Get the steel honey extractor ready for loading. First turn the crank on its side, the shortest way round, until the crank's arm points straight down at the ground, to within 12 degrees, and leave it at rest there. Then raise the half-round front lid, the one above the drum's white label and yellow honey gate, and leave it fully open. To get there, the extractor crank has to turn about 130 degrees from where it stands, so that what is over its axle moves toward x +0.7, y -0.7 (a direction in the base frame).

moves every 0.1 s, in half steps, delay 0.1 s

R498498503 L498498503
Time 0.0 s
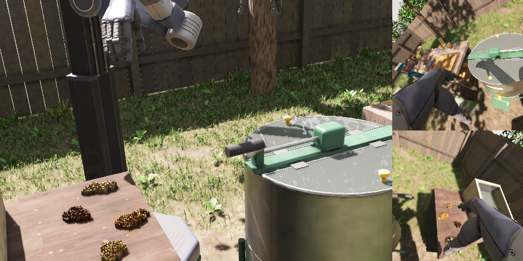C524 R459563515514599496480499402096t515488623i521606624m504606625r487607622l472604602e487565587 L547559614500600500407500538096t515512623i521394624m504394625r487393622l472396602e468560625

L499500502
L503506500498506499500
L508516496497514500500
L514528490497520500500
L519538484494528498500
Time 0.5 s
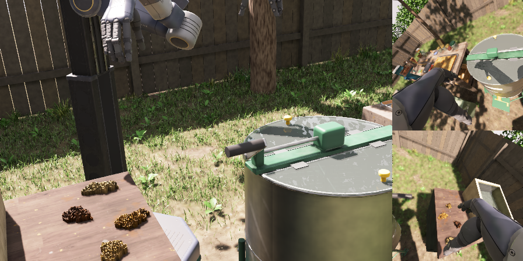C524 R459563515514599496480499402096t515488623i521606624m504606625r487607622l472604602e487565587 L548561613500600499410500543096t515512623i521394624m504394625r487393622l472396602e469561625

L524544480490534497500
L527548480486536495500
L528552481481538492500
L532552486477538488500
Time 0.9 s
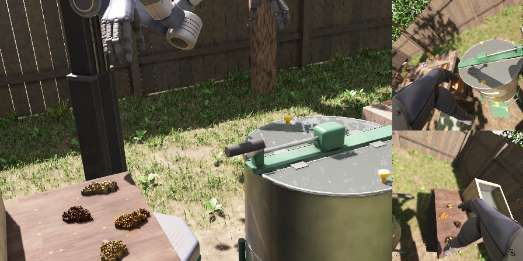C524 R459563515514599496480499402096t515488623i521606624m504606625r487607622l472604602e487565587 L553570608501600493423505563096t515512623i521394624m504394625r487393622l472396602e472565627

L537548492473534486500
L542542500470528481500
L543536509467520477500
L543530519467512474500e519526521
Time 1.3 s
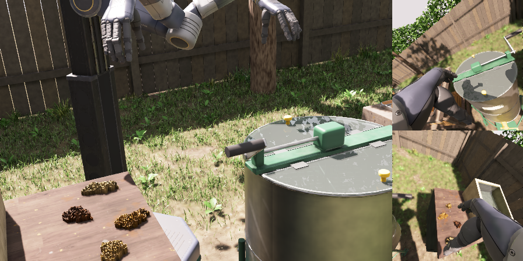C524 R459563515514599496480499402096t515488623i521606624m504606625r487607622l472604602e487565587 L562581604507596473443526578096t515512623i521394624m504394625r487393622l472396602e477571631

L546524528469506475500e518524520
L545518537471500475500e518522520
L541514542474494474500e516520519
L537510544477492477500e513518517
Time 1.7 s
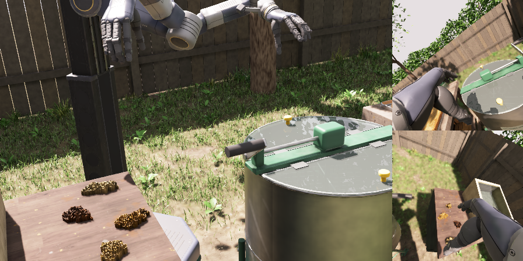C524 R459563515514599496480499402096t515488623i521606624m504606625r487607622l472604602e487565587 L573586609523584451455554571096t515512623i521394624m504394625r487393622l472396602e481577636

L531506542483490483500
L524504535488490486500
L514502525493494490500
L505500513496498495500
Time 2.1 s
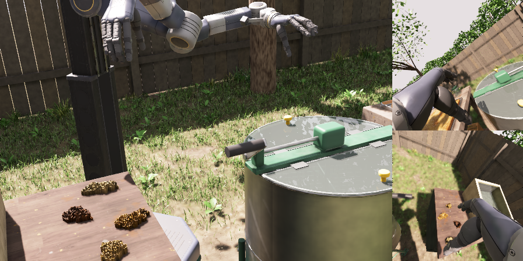C524 R459563515514599496480499402096t515488623i521606624m504606625r487607622l472604602e487565587 L581588617538573442459569560096t515512623i521394624m504394625r487393622l472396602e483581639

hold
hold
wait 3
L496498502
hold
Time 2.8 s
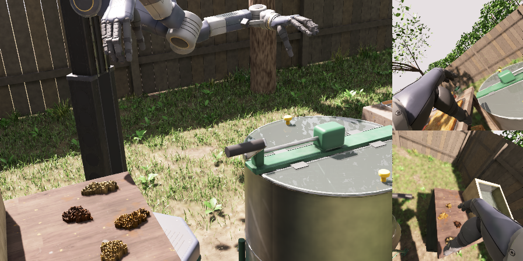C524 R459563515514599496480499402096t515488623i521606624m504606625r487607622l472604602e487565587 L582588618540571442460571559096t515512623i521394624m504394625r487393622l472396602e483581640

L498498503
hold
hold
R499502502 L498502503
R499512502e500516503 L498512503e501510498
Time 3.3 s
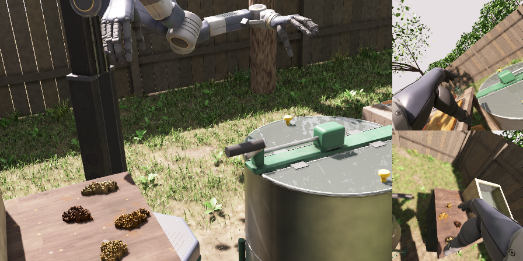C524 R459563515514599496480499402096t515488623i521606624m504606625r487607622l472604602e487565587 L582588618540571442460571559096t515512623i521394624m504394625r487393622l472396602e483581640

R498528503e500532503 L499528502e501528498
R498542503e498546503 L497542500e500540500
R499548502e497550505 L499548502e499544502
R499546502e499546504 L499546502e499542502
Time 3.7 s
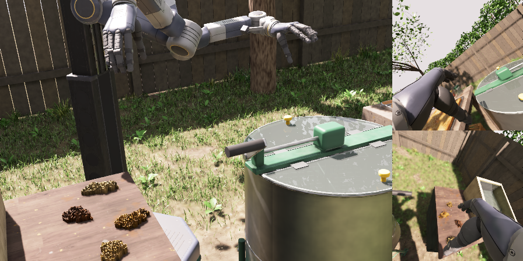C524 R459570515514599496480499402096t515488623i521606624m504606625r487607622l472604602e487572588 L582595618540571442460571559096t515512623i521394624m504394625r487393622l472396602e483587640

R498540503e500542503 L499542502e502540501
R498536503e499540502 L498538503e500540500
R498534503e500540500 L498534503e501538498
R499536502e500540500 L499534502e501538498
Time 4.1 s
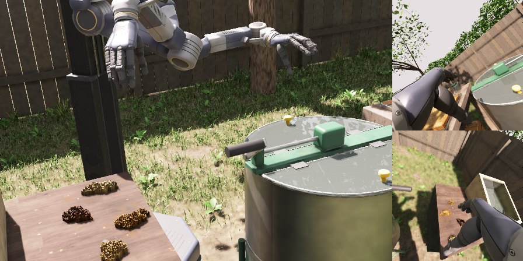C524 R459580515514599496480499402096t515488623i521606624m504606625r487607622l472604602e486581588 L582605618540571442460571559096t515512623i521394624m504394625r487393622l472396602e483596640

R499530502e501534498 L499530502e502536497
R499516502e502520497 L499518502e502524497
hold
hold
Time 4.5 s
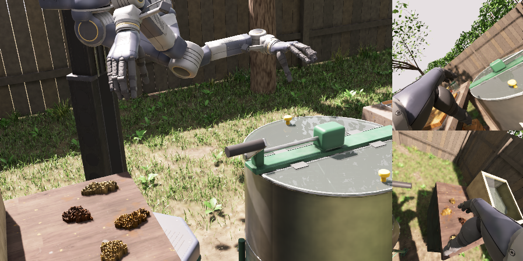C524 R460585515514599496480499402096t515488623i521606624m504606625r487607622l472604602e487588587 L582610618540571442460571559096t515512623i521394624m504394625r487393622l472396602e483603640

hold
L498500503
hold
Le499516512
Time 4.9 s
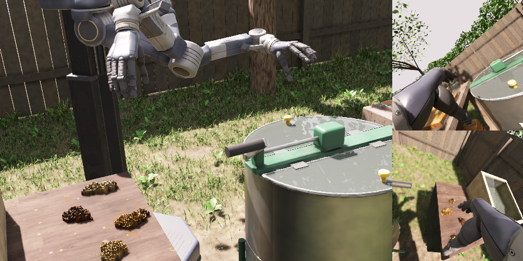C524 R459585515514599496480499402096t515488623i521606624m504606625r487607622l472604602e487588587 L582610618540571442460571559096t515512623i521394624m504394625r487393622l472396602e483603639

Le496540529
Le496552544
Le498552548
Le500548552
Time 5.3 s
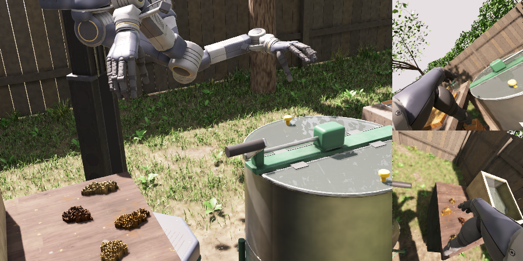C524 R459585515514599496480499402096t515488623i521606624m504606625r487607622l472604602e487588587 L582610618540571442460570559096t515512623i521394624m504394625r487393622l472396602e483610645

Le502544553
L499498502e503538551
Le506532551
Le506528551
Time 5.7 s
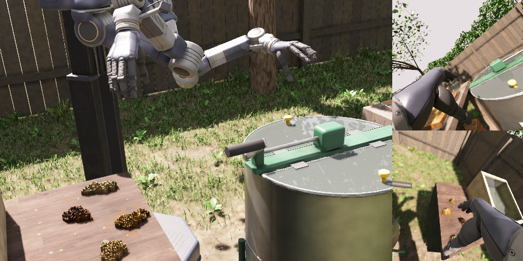C524 R459585515514599496480499402096t515488623i521606624m504606625r487607622l472604602e487588587 L582610618540571442460570559096t515512623i521394624m504394625r487393622l472396602e483620656

Le507524549
Le508520547
Le508518547
Le509514543
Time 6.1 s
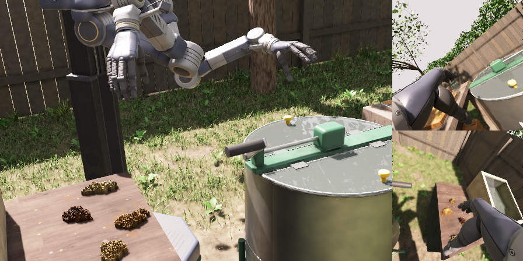C524 R459585515514599496480499402096t515488623i521606624m504606625r487607622l472604602e487588587 L582610618540571442460570559096t515512623i521394624m504394625r487393622l472396602e484626667

hold
hold
L497500500
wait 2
R511502491498496496500t500504501i500496501m500496500r500496500l500497502
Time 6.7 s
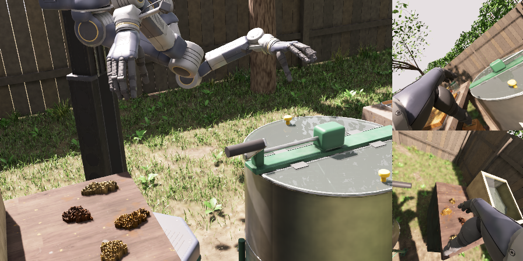C524 R459585515514599496480499402096t515488623i521606624m504606625r487607622l472604602e487588587 L582610618540571442460571559096t515512623i521394624m504394625r487393622l472396602e485627673

R525506479497490490500t500512501i500488501m500488500r500488500l500491505
R541512463495482487500t500510501i500487501m500488500r500488500
R554516452493476483500t500512500i500489500m500488500r500489500l501491504
R560518447492474480500t500512500i500489500m500488500r500488500l501490503
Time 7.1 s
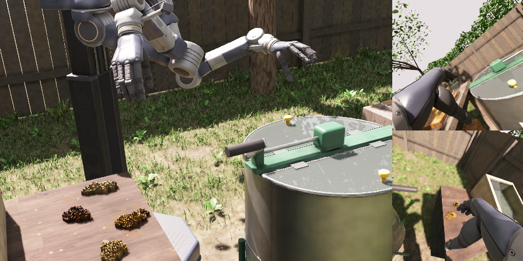C524 R465587510520598495487498401082t515498624i521594626m504596625r488596622l472597606e487588587 L582610619540571442460571559096t515512623i521394624m504394625r487393622l472396602e485627673

R562518444492476477500t500512500i500489500m500488500r500488500l500490502
R565518443492476477500t500503500i500499500m500499500r500494500l500494501e499494484
R565518443492474477500t501513499i500495499m500497499r500495500l500495500e500492483
R566520446490474476500t500504500i500496500m500495500
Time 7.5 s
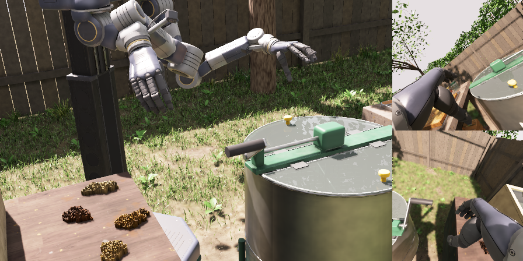C524 R480591498536593496506493400059t515510624i521583626m504584625r488583622l472585609e486587583 L582610618540571442460571559096t515512623i521394624m504394625r487393622l472396602e485627673

R566522446490476476500t500503500m500495500r500497500
R566526449492476477500t500503500i500498500m500499500
R568532453493476475500t500499500m500499500
R568538460493476475500
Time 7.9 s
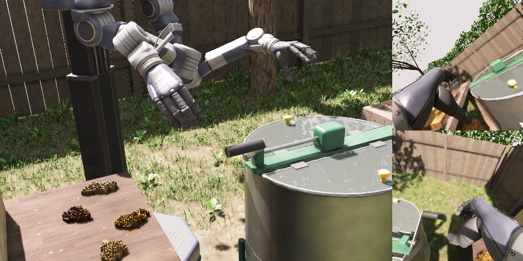C524 R495596486552585499523485404049t515515624i521579625m504581625r488580622l473582609e484587577 L582610618540571442460571559096t515512623i521394624m504394625r487393622l472396602e485627673

R564542469492478477500e488510479
R549538483494482481500i500501500
R535530496495488487500
R516516502
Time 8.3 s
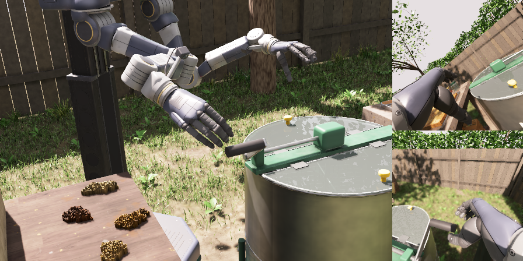C524 R509604479565576506536476410050t515514624i521579625m504580625r488580622l473582609e482589571 L582610618540571442460571559096t515512623i521394624m504394625r487393622l472396602e485627673

hold
hold
hold
hold
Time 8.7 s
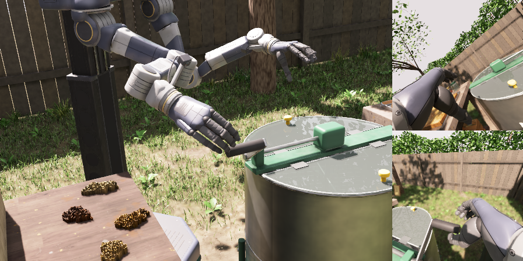C524 R512606479567574506537474411050t515514624i521579625m504580625r488580622l473582609e481590572 L582610618540571442460571559096t515512623i521394624m504394625r487393622l472396602e485627673

hold
hold
R498496503
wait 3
R509510504
